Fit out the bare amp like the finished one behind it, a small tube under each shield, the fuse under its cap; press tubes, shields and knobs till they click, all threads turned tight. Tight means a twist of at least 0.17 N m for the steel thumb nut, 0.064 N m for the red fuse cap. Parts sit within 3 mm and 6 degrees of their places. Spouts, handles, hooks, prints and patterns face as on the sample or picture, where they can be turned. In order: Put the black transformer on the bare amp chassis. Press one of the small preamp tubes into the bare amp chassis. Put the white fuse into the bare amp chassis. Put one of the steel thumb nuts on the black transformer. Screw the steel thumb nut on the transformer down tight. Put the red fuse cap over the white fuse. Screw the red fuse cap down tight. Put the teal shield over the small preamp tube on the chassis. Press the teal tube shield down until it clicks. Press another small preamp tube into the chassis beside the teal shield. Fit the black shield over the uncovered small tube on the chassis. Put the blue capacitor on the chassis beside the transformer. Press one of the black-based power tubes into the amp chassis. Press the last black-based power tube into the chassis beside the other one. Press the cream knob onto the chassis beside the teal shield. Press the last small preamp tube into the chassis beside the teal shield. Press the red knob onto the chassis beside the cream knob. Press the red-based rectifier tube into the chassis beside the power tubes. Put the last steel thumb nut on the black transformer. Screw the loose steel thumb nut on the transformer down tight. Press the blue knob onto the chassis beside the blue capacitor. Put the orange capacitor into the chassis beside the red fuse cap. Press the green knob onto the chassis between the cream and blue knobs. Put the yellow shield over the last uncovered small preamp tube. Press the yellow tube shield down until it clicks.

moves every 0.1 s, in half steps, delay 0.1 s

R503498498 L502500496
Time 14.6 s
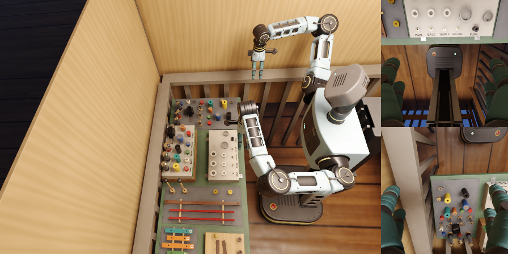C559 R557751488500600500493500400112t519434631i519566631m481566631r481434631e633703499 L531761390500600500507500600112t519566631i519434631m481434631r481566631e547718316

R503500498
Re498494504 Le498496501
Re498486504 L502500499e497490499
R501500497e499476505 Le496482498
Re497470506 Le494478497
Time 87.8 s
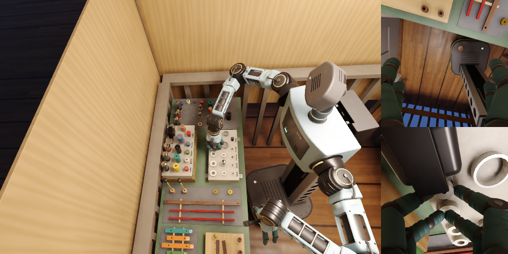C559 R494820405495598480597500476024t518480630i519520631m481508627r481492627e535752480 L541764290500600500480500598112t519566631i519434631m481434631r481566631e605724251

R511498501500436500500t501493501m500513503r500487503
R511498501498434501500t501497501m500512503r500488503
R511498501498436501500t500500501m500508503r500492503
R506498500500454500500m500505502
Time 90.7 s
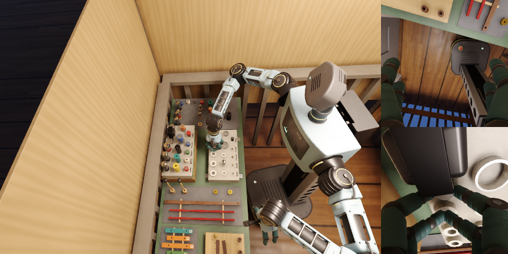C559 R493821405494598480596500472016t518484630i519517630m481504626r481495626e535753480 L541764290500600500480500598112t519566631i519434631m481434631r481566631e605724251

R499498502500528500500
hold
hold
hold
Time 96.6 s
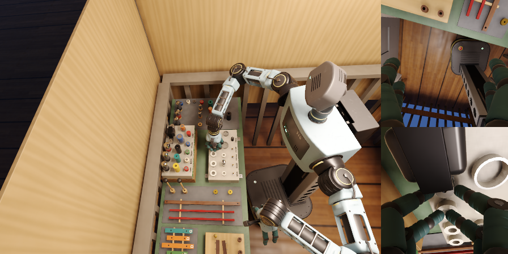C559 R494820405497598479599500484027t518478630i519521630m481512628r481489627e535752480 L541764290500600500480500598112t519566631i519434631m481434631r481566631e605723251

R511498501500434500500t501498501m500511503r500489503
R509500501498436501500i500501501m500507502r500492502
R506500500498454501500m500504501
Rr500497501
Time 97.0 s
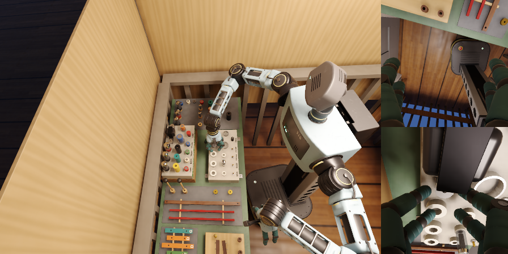C559 R495820405504598479598500519032t518476631i519524631m481522631r481478630e534752479 L541764290500600500480500598112t519566631i519434631m481434631r481566631e605723251

R504498501500490500500
hold
Rm500501500
hold
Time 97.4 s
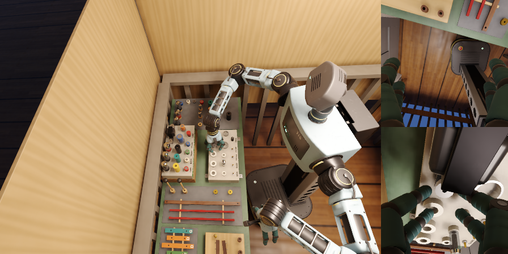C559 R496820405505598479597500524031t519476631i519524631m481523631r481476631e534752479 L541764290500600500480500598112t519566631i519434631m481434631r481566631e605723251

R502500501501492502500
R505500503501478502500
R505502503500472500500t500504500i500495500m500496500r500505500
R505502503500478500500
R502502501t500504500i500495500
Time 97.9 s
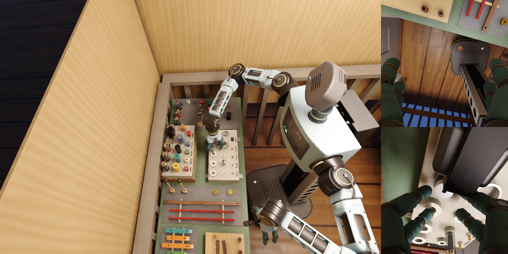C559 R496820405507598480594500534028t519478631i519522631m481522631r481478631e533752479 L541764290500600500480500598112t519566631i519434631m481434631r481566631e605723251

R502502501t500504500i500496500m500496500r500504500
R502502501t500501500i500498500m500499500r500501500
R502504501t500508497i500486495m500488496r500513495
Rt500517492i500472486m500474488r500527487
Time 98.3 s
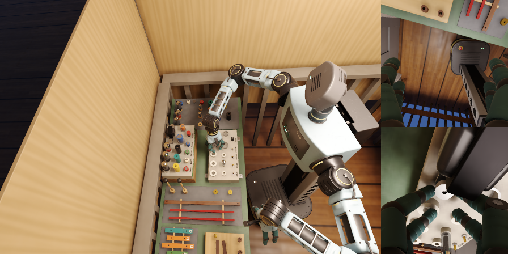C559 R496821405508598481593500537021t519481631i519519631m481519631r481482631e533752478 L541764290500600500480500598112t519566631i519434631m481434631r481566631e605723251

R502500499t500523489i500465480m500467482r500533481
R500498500500508500500t500520490i500468482m500478487r500521487
R498498501500522500500t500519492i500470484m500484491r500516491
R498498499500534500500t500527486i500459472m500473481r500527481
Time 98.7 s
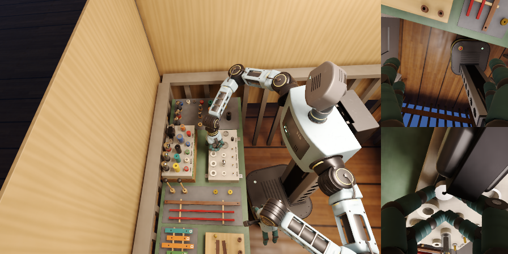C559 R496821405507598481594500535017t519484629i519516630m481506626r481496626e533752478 L541764290500600500480500598112t519566631i519434631m481434631r481566631e605723251

R496498499500542500500t500532481i500454463m500467473r500532473
R496498499500546500500i500453462m500467472r500532472
R496498499500546500500r500532472e502496506
R496498499500546500500m500467472
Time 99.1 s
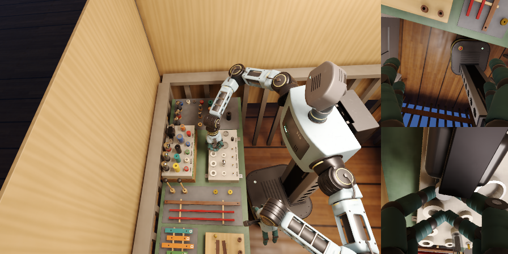C559 R495821405503598479599499512016t518484629i519516630m481506626r481496626e534752479 L541764290500600500480500598112t519566631i519434631m481434631r481566631e605723251

R496498499500546500500
R496498501498546501500
R496498501501548502500
R496498501501548502500
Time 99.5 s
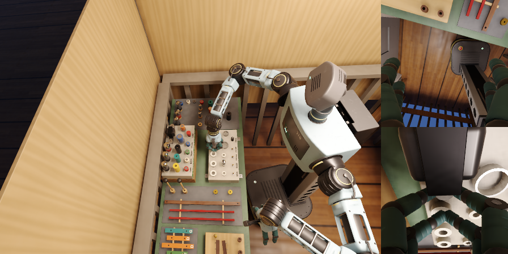C559 R494821405498598479599499487016t518484629i519516630m481506626r481496626e535752480 L541764290500600500480500598112t519566631i519434631m481434631r481566631e605724251

R496498501500548500500
R496498501500538500500
R498498501500524500500
hold
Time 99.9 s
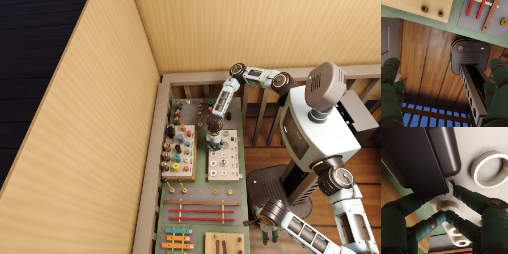C559 R493821405493598481593500463016t518484629i519516630m481506626r481496626e535753480 L541764290500600500480500598112t519566631i519434631m481434631r481566631e605724251

hold
hold
hold
R502496499500498500500t501518492i500472485m500481488r500518488
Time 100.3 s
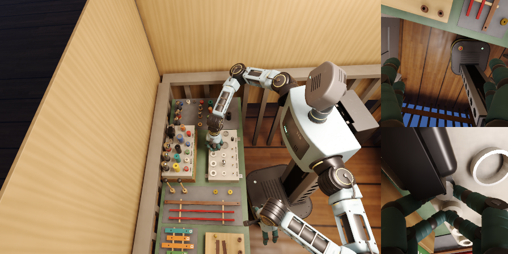C559 R493821405492598481592500461016t518484629i519516630m481506626r481496626e535753480 L541764290500600500480500598112t519566631i519434631m481434631r481566631e605724251

R502496499500494500500t500499500i500499500m500501500r500501500
R502494499500492500500t500498500i500502500m500502500r500498500
R504494501501486502500t500499500i500501500m500500499r500499500
R506496500501472502500t500499500i500502500m500501500r500498500
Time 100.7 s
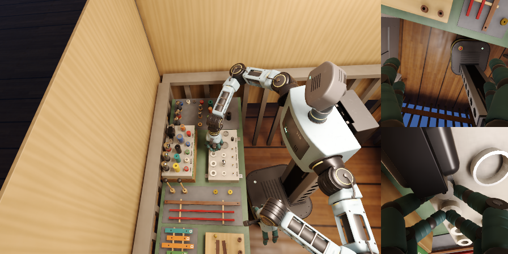C559 R493820405493598480594500465021t518481630i519519631m481508627r481494626e535752480 L541764290500600500480500598112t519566631i519434631m481434631r481566631e605724251

R508498500500454500500t500496500i500504500m500505501r500495501
R508498500500442500500t500494501i500505500m500510503r500488503
R511498501500436500500t501495501m500512504r500486504
R511498501500434500500t501498501m500510503r500488503
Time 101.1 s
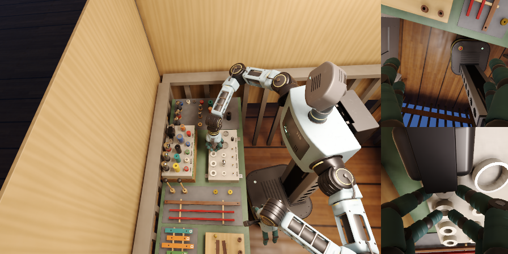C559 R494820404499598479600500493031t518476631i519523631m481516629r481485629e535752480 L541764290500600500480500598112t519566631i519434631m481434631r481566631e605724251

R511500501500436500500m500507502r500492502
R509500501498454501500m500505501r500495501
R504498501498474501500
R502498501
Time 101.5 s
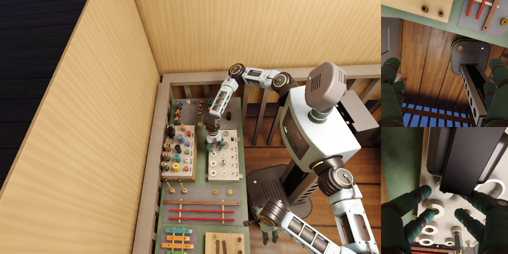C559 R496820405505598479598500522032t519476631i519524631m481523631r481477631e534752479 L541764290500600500480500598112t519566631i519434631m481434631r481566631e605724251

hold
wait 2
R502500501500498500500t500505500i500495500m500495500r500504500
R502502501500494500500
Rt500505500i500495500r500504500
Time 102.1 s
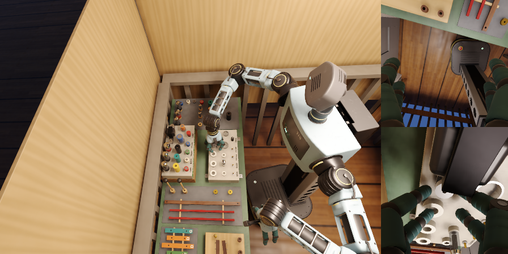C559 R496820405505598479597500524028t519478631i519522631m481522631r481478631e534752479 L541764290500600500480500598112t519566631i519434631m481434631r481566631e605724251

R502502501t500504500i500496500m500496500r500504500
R502502501t500505498i500491497m500492497r500508497
Rt500516493i500475489m500476489r500524490
Rt500524487i500463478m500466479r500534480
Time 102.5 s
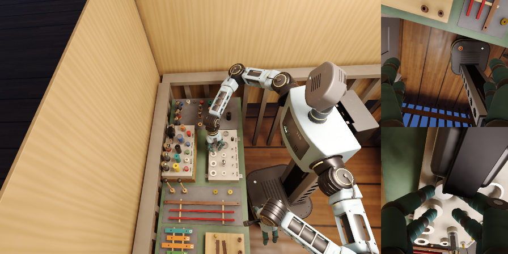C559 R496821405506598479597500526020t519482631i519518631m481515630r481485629e534752479 L541764290500600500480500598112t519566631i519434631m481434631r481566631e605724251

R502500501500502500500t500522489i500467481m500474485r500525485
R500498500500516500500t500520491i500469483m500483490r500517490
R498498501500530500500t500523490i500465480m500480488r500520488
R496498501500542500500t500531481i500455465m500469475r500531475
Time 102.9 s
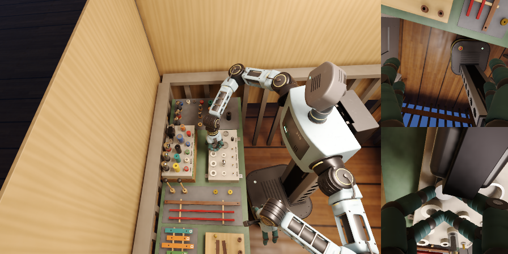C559 R496821405505598479598500522017t518483630i519517630m481505626r481495626e534752479 L541764290500600500480500598112t519566631i519434631m481434631r481566631e605724251

R496498501500546500500t501533480i500453463m500468473r500532473
R496498501500548500500m500468473r500533473
R495498506501550502500
R494498508501550502500
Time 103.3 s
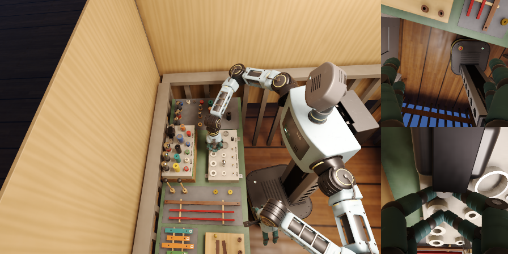C559 R495821404501598479600499501015t518484629i519515630m481504625r481495626e534752479 L541765290500600500480500598112t519566631i519434631m481434631r481566631e605724251

R495498510500548500500e501496504
R497498511502534499500
R499498511502520499500
R502498512
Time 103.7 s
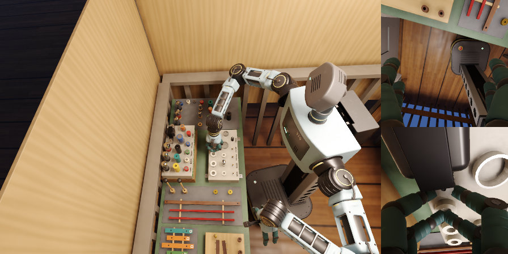C559 R493821403495598479597500475014t517484629i519515630m481504625r481495626e535752480 L541765289500600500480500598112t519566631i519434631m481434631r481566631e605724251

hold
hold
hold
R504498513502498499500t501518492i499473486m500482488r500519488
R504496513502494499500t500499500i500501500m500501500r500500499
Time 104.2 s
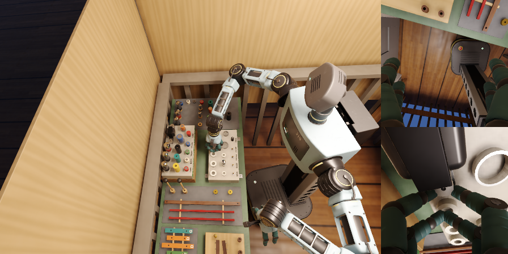C559 R493821403495598479596500473014t517485629i519515630m481504625r481495626e535752480 L541765289500600500480500598112t519566631i519434631m481434631r481566631e605724251

R504496513502492499500t500498500i500502500m500502500r500498500
R505494509501486502500t500500499i500500499m500500499r500499500
R507496504501468502500t500500499i500501499m500501500r500498500
R509498501500448500500t500497499i500502499m500503500r500497500
